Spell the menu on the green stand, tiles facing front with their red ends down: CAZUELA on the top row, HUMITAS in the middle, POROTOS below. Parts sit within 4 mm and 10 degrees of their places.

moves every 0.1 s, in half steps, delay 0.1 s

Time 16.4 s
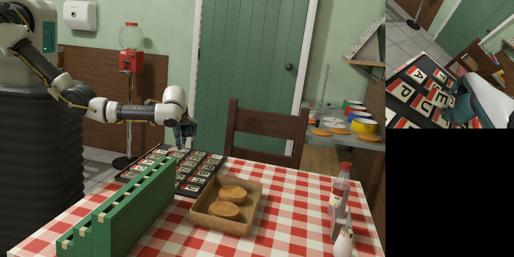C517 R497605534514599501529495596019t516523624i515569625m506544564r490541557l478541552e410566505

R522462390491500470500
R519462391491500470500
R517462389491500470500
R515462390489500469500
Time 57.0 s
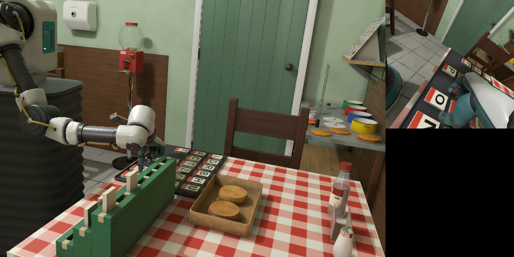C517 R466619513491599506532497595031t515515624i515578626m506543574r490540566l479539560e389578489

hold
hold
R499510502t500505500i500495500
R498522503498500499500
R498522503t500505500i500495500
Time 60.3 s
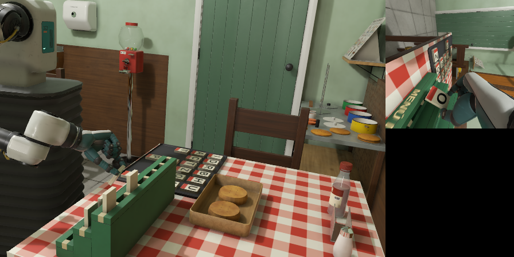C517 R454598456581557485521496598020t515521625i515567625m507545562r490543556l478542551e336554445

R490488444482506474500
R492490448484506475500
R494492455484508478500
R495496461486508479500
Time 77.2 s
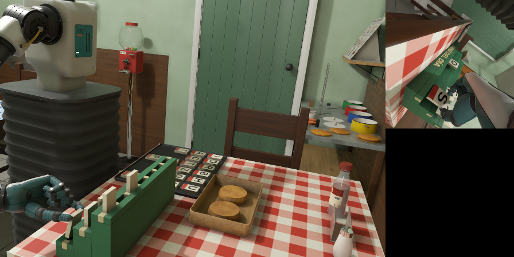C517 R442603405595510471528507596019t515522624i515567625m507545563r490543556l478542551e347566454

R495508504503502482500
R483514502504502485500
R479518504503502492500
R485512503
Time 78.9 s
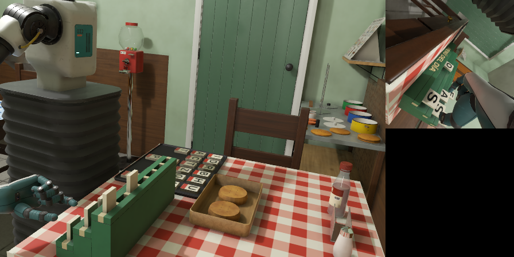C517 R434601408596504472528500596033t515514625i515579626m507544569r490540561l478540554e340563455

R536458545509486517500i500499500r500500502
R554454557513482523500r500500502
R571452568514480528500m500500501r500500502
R579452571514482531500r500500502
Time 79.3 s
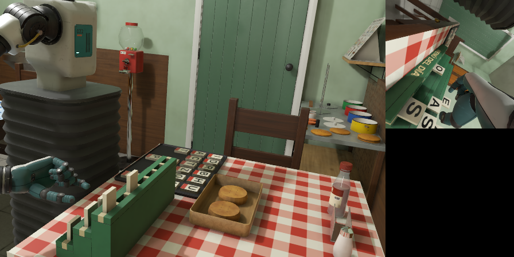C517 R443594419597519483518496598031t515515625i515578626m506544573r490540563l479539559e338558451

R583452572514486531500r500500502
R581458568514490531500m500500501r500500502
R582466564511492531500
R583472559510494533500
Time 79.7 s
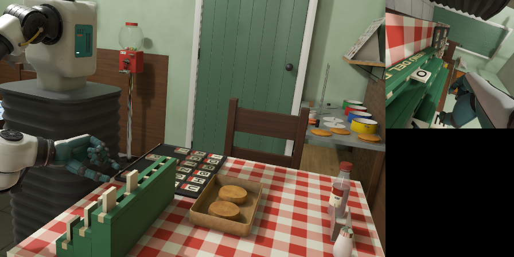C517 R459587433591540493512491599031t515515625i515578626m506544574r490540566l479539559e347562449

R587476557510498533500
R594480558510500536500
R599484559509502540500
R599492559510504543500
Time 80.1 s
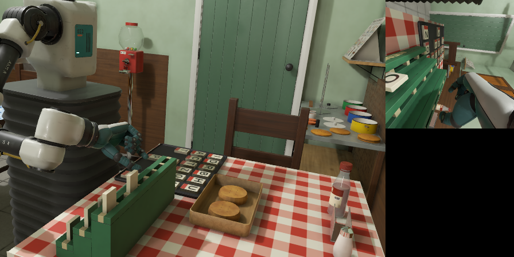C517 R476585444580560496513488598031t515515625i515578626m506544574r490540566l479539559e369571452

R596502559508504542500
R587514560508504542500
R579524561508504542500
R569532561507506541500
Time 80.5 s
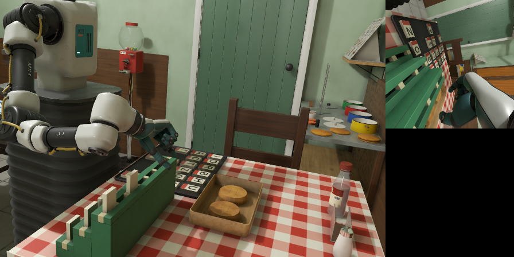C517 R493588455560580498520487597031t515515625i515578626m506544574r490540566l479539559e396574460

R562540563505506542500
R555546566504504541500
R551552568504504541500
R546556568504504541500
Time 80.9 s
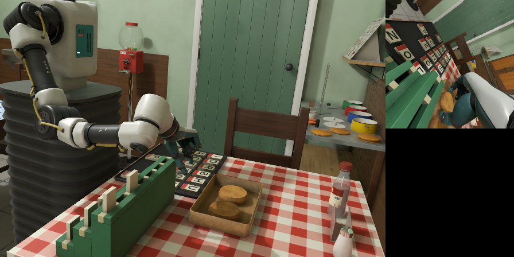C517 R504598467535594500526490596031t515515625i515578626m506544574r490540566l479539559e414571470

R540558569502506540500
R534558564500504536500
R525556555501504528500
R517552541500504520500
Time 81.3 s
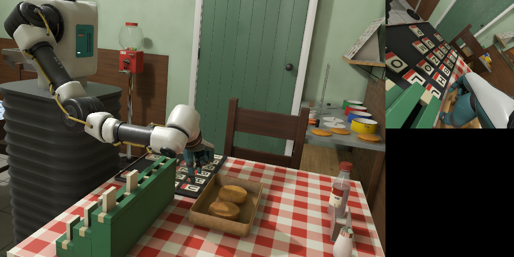C517 R510610479511599500530496595031t515515625i515578626m506544574r490540566l479539559e427565478

R507550523500502510500
R503536510
R499518504500500500500
hold
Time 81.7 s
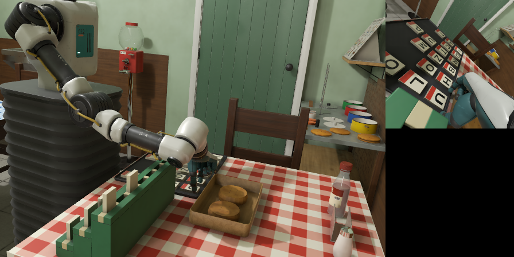C517 R511618482506600501531498595031t515515625i515578626m506544574r490540566l479539559e430564479

hold
R499496502
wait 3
R499496502
hold
hold
R499510502t500505500i499495500
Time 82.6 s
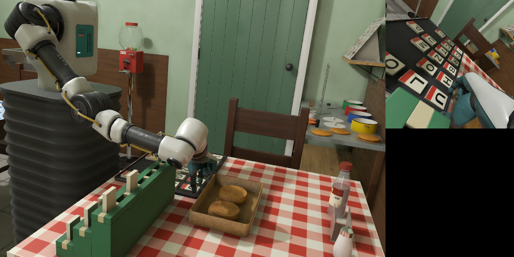C517 R511618482507600500531498595031t515515625i515578626m506544574r490540566l479539559e430564479

R498522503
R498520503t500505500i500494500
Rt500505500i500494500
Rt500505500i500493500
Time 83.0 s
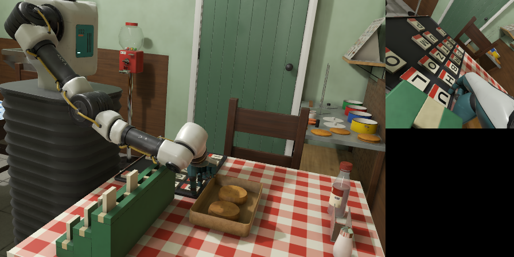C517 R511622482507600500532498595024t515519625i515572626m506544574r490540566l479539559e430563479

Rt500505500i500494500
Rt500506500i500493500
R499500504t500506499i500494499m500500499
Rt501512497i502488497m500500497r500500498l500501498
Rt501519495i503483494r500500497l501500497
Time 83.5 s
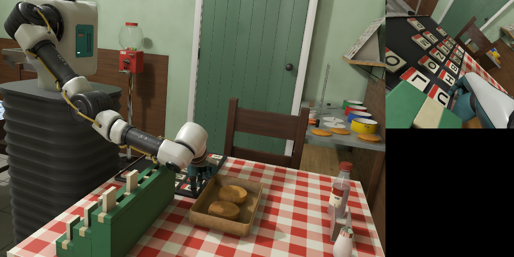C517 R511621482507600500532498595020t515521625i515568626m506544574r490540566l479539559e430563479

Rt501520495m500500497
R499490502t501521495i502483495m500500497r500500497l501500497
R498472499500500497500m500500497r500500497
R499454489498500493500t502520495i502482495m500500497l500500498
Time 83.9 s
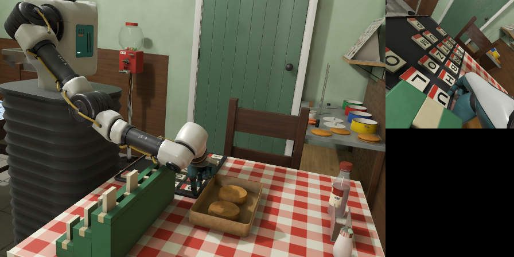C517 R511621482507600500531498595019t514522624i516567625m506544570r490540562l479539556e430564479

R495444474495498484500m500500497r500500497l500500498
R495442458492498474500
R492440445491498465500m500500497r500501497l500501498
R490438441489498461500
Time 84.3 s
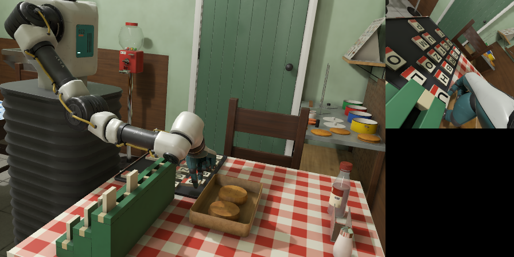C517 R511611476519598497530497595018t515522624i515568626m506544567r490540559l479539553e423568476

R485438441489498461500m500500497
R480440444489498461500m500501498r499501499l500501499
R475442445488498460500
R470442447488498460500
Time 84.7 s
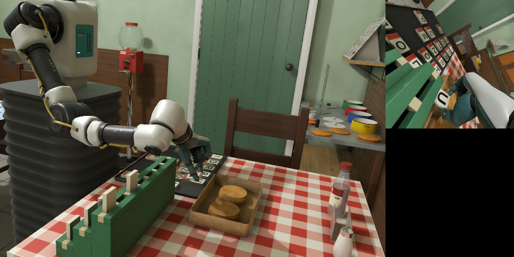C517 R509599464544589491528496596019t515522624i515568626m506545563r490541557l479541552e412572470

R466442449486498459500m500500499r500501499l500501499
R464442449486498459500
R460444451485498461500
R454444452485500461500
